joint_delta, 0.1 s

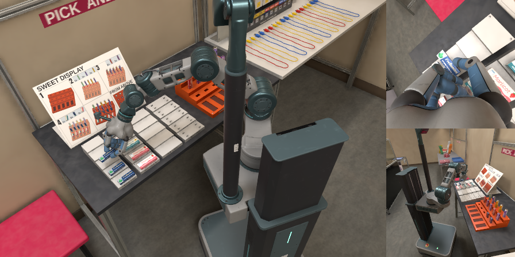R joints 25 -99 44 73 -19 30 148, 282 536 935, -14 54 -83, 46 -70 -54, 0, tips 0 23 127, 20 0 161, 0 -18 94, -17 0 159. Torso joints 577. Base. Camera -615 425 1875, 68 -18 -71, -31 -95 -6

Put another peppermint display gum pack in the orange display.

R520482472523527527443501t500505494i484500493m500495500r516500491 B500500500
